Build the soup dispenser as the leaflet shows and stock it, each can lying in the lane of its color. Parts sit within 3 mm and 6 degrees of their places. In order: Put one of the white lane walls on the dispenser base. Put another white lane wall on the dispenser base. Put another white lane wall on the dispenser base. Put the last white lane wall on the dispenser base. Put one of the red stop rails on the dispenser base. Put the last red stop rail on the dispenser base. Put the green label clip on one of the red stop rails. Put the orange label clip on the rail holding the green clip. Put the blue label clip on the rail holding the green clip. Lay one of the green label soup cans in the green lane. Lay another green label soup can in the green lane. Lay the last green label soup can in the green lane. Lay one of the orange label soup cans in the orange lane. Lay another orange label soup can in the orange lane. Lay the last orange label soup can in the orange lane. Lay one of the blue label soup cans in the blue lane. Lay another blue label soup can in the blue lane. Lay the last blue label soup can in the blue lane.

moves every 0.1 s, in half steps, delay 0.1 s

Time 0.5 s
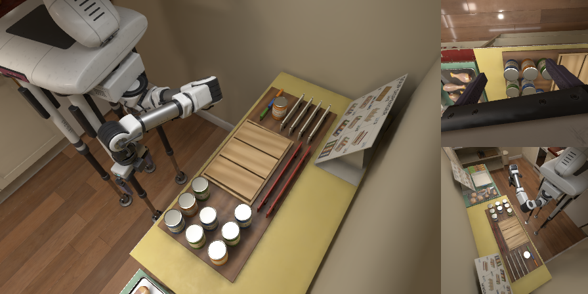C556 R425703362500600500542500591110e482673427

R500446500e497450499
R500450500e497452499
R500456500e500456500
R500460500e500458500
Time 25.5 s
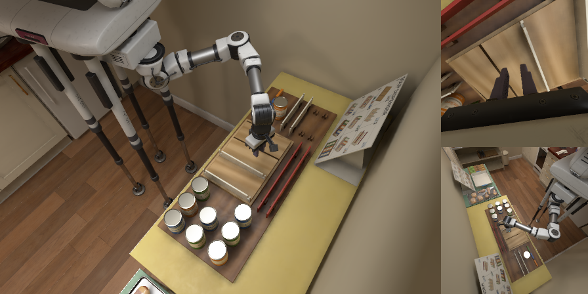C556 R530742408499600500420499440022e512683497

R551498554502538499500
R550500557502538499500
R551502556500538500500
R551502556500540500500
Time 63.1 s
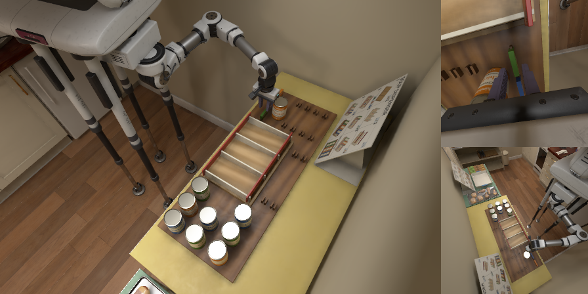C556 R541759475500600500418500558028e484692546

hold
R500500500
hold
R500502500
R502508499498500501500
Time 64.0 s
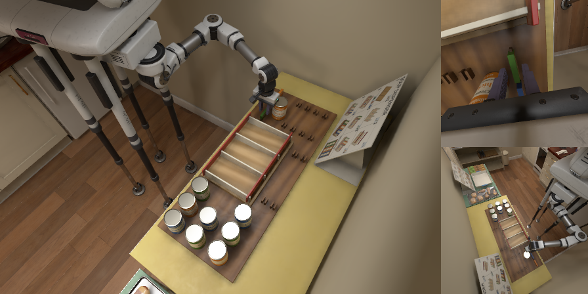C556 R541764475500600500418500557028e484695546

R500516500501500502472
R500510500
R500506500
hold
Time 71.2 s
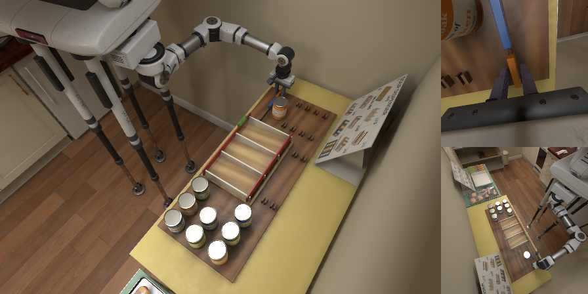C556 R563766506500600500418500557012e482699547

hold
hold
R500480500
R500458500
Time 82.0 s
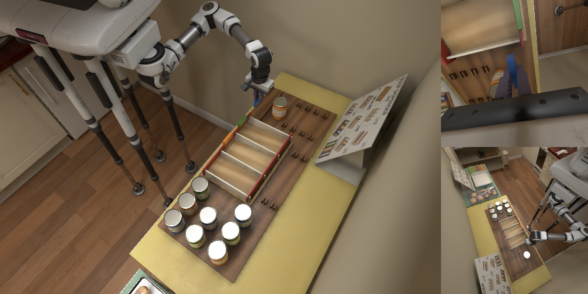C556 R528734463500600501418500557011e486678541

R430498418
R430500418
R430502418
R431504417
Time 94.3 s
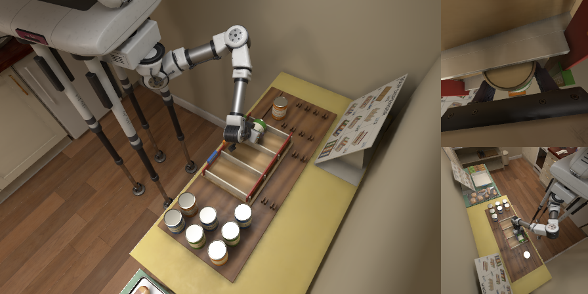C556 R528758444542570557418501558065e510673489

hold
hold
hold
hold
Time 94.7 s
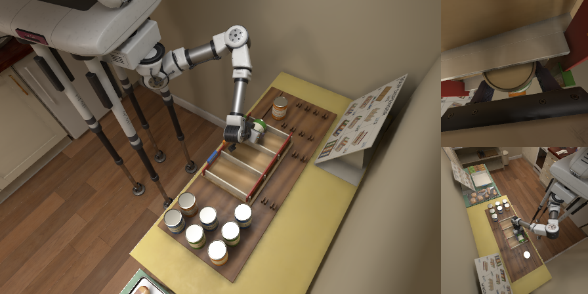C556 R528759444542570557418501558069e511673489

R496490502
R492472507
R489462509
R489466509
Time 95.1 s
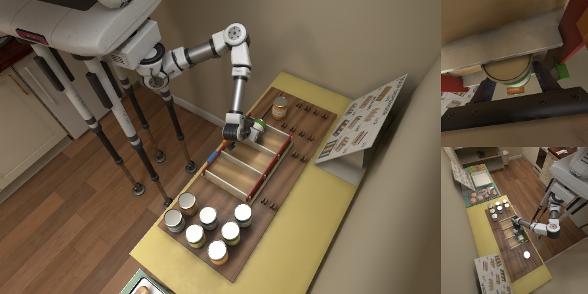C556 R527754445542570557419501558069e509669490

R491476505
R494484506
R496488505502498499500
R498490501
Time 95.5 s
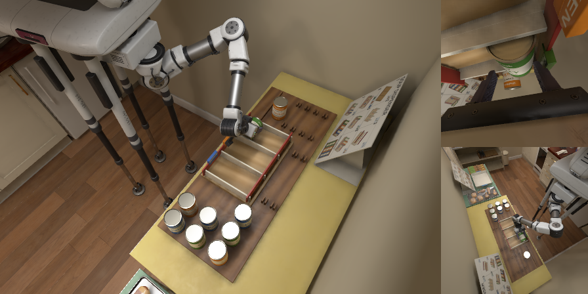C556 R525750446542570558418501558069e508666492

R499490498500500500500
R500490500
hold
R500498500
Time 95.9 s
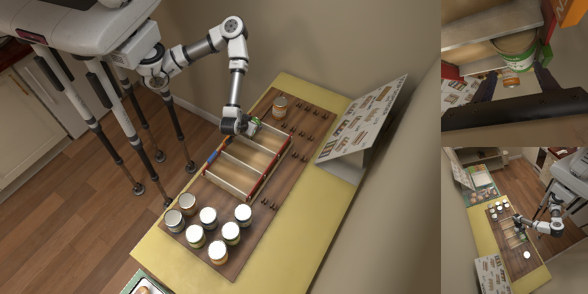C556 R525748446542570558418501558069e507665492

hold
hold
R501478497
R499458489500502500517
R491450459498504501500
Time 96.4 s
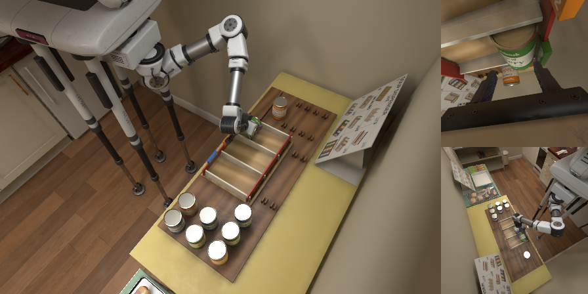C556 R525744445542570558419501558069e506663492

R484454425497504504500e505494451
R479462400497506504500
R477472392496506502500
R476480390496508502500
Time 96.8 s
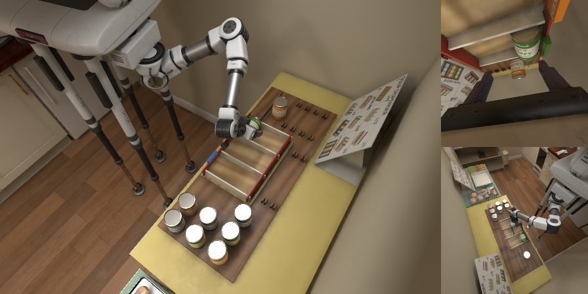C556 R521736426542572554421500561086e507662479

R476484390497508504500
R476488390497506504500
R477490387495506503500
R475492388495508503500
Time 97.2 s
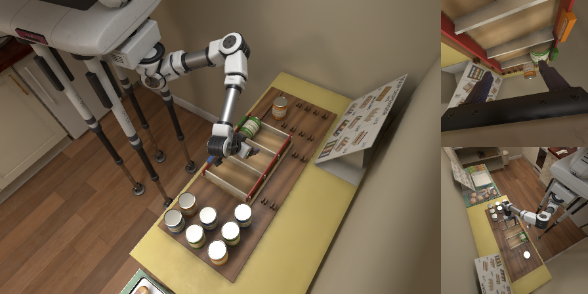C556 R515733403543575551424500565086e506665459

R475494388496508502500
R475496388496508502500
R475498388496508505500e463510408
R475500388496508505500e454504409
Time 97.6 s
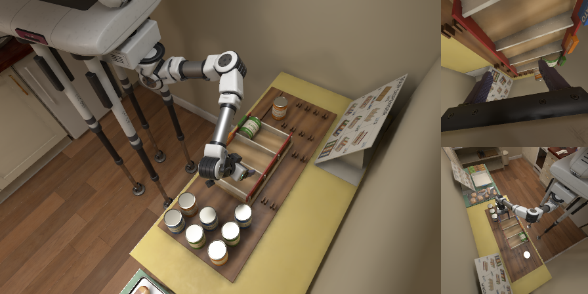C556 R510732380543577547427499569086e501668440

R477500387495508503500e450510409
R476504385494508501500
R477506387496508502500
R477510387496508502500
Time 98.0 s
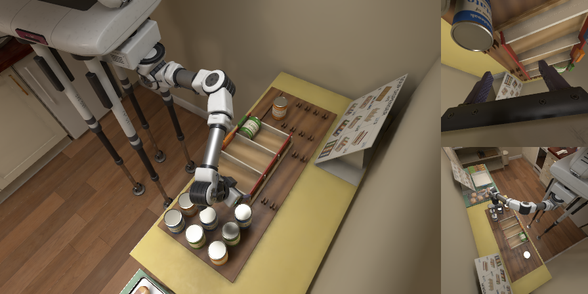C556 R504733356543579543431499572086e489673420

R477514387495508503500
R479522391494508501500
R482532400496508500500
R487540432
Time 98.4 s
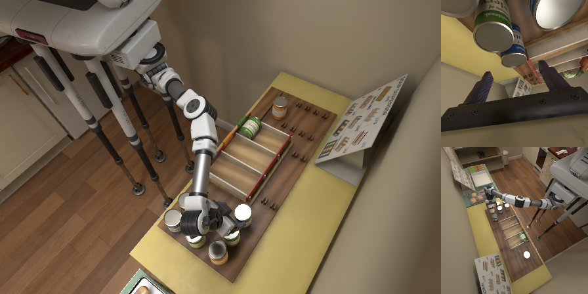C556 R499737334543582538434499575086e471683402

R495544466497504499500
R501528490
R504512498
hold
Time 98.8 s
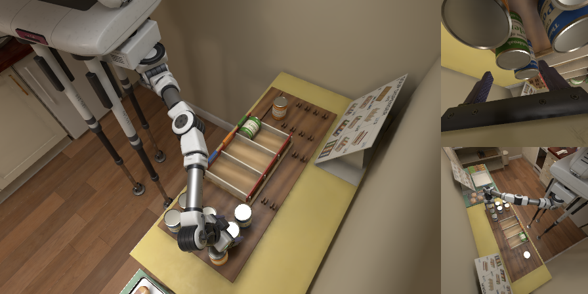C556 R498743330544582537435500576086e466689398

hold
R498510501
R496524502501500502500
R496544502
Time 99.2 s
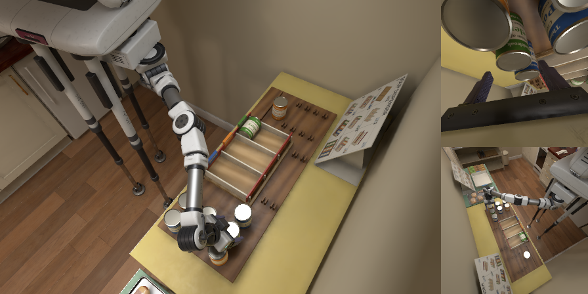C556 R498745330544582537436500576086e467690398

R500554500
R500554500
R500544500500500500460
R500528500498500501460
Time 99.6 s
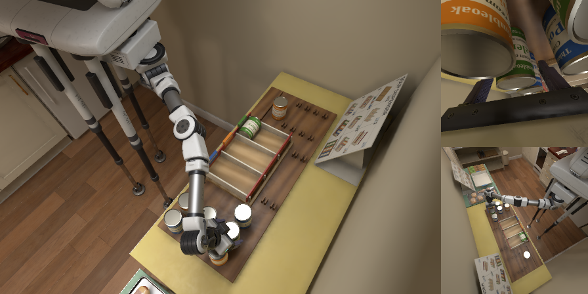C556 R498756330543582537435499576086e466695398

R500512500498500501460
R500504500
hold
R500500500500500500460
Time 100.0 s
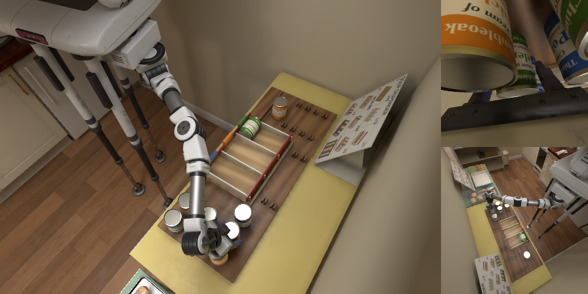C556 R498758330543582537435500576065e466696398

R500500500500502500490
R500500500500500500490
R500500500500500500490
hold
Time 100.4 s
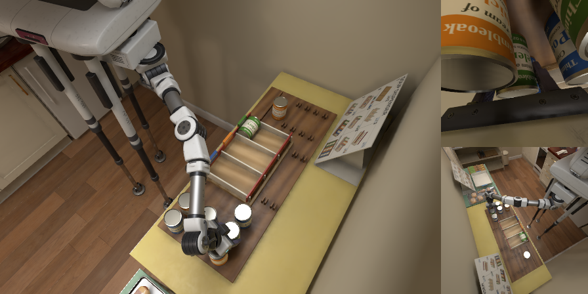C556 R498758330543583537436500577065e467696398

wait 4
R500478500
R500454500
R500428500
R498414501
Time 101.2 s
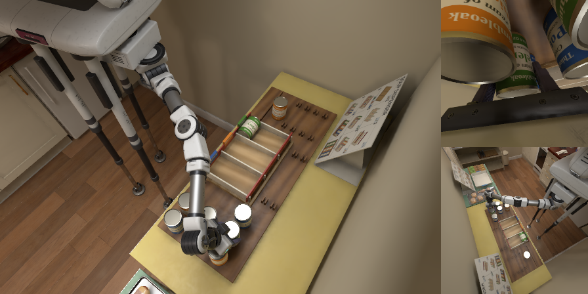C556 R498752330543583536436500577065e468691399

R499406498
R500408500
R500414504498500501500
R505422513496498505500
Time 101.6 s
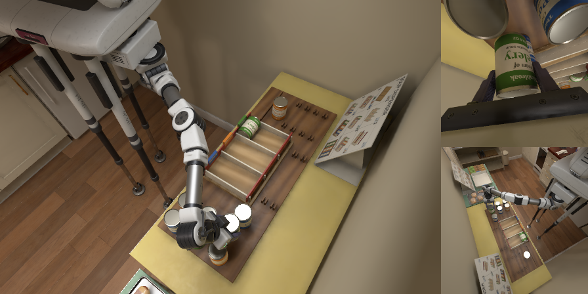C556 R498733330543583536436500577065e467682400

R516446537488496511500
R526468563480496518500
R536486585476496522500
R536494594473494526500
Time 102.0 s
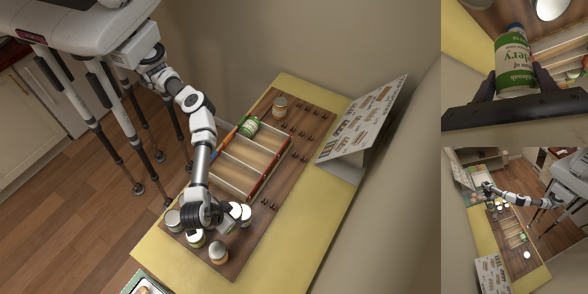C556 R502723339535590528435502576065e486671417

R534502595473494529500
R534504595472494529500
R535508597473494529500
R534510595472494527500
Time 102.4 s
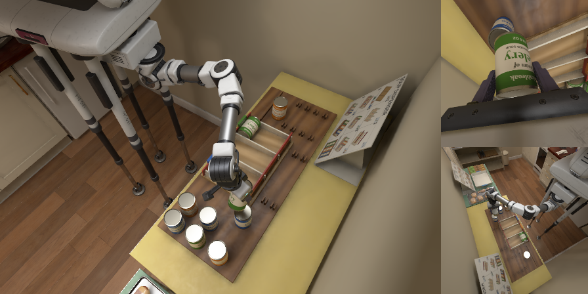C556 R509724358516598510431504573065e505669448

R536512594472494527500
R535512593472494527500
R535514593473496529500
R537514592473496526500
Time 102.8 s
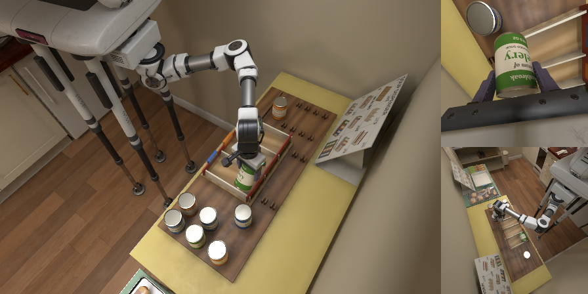C556 R517727378498599489428505569065e512677478

R537514592473494526500
R537514592472494527500
R537516592472496527500
R537516592473496526500
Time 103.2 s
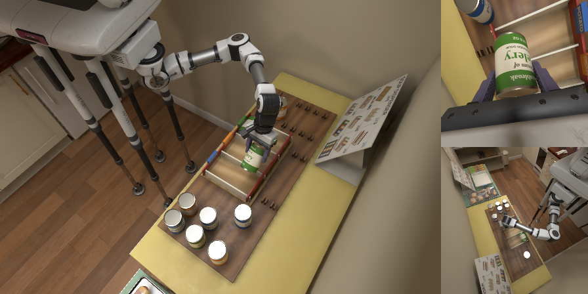C556 R525730397480593469424505565065e511691504

R536518590473494526500
R538520589472494524500
R538524589472494524500
R537528587473496526500
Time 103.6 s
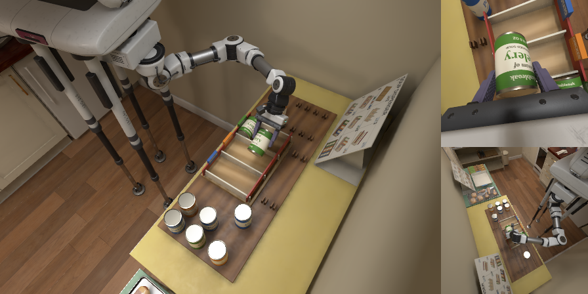C556 R533734416465580451421503562065e503708521

R535534584473496526500
R531540577473494526500
R521544555480496518500
R511544528488498511500
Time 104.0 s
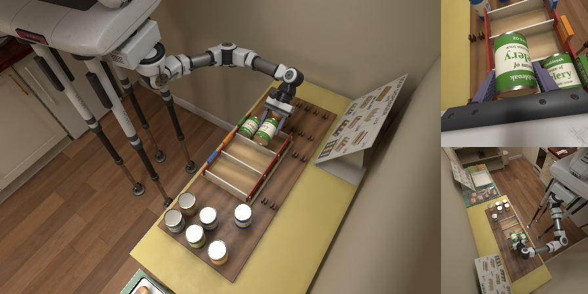C556 R540742433454561435419500558065e496722527

R502530508
hold
R500500500500500500500
hold
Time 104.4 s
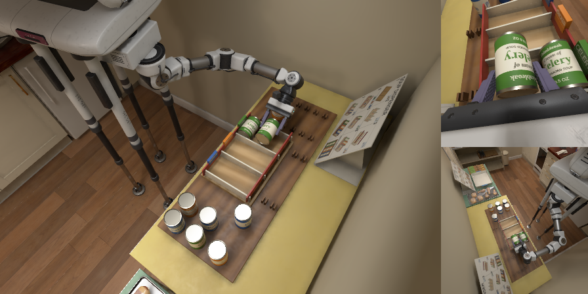C556 R541747435453558434418500558065e496725527

hold
R499502498
R499508498
R499518498
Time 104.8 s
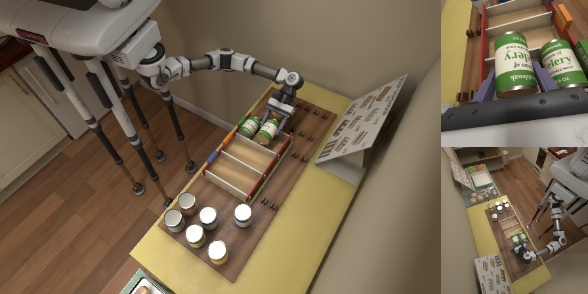C556 R541748435452558433418499558065e496725527

R500526500
R500532500
R501534502
R501528502
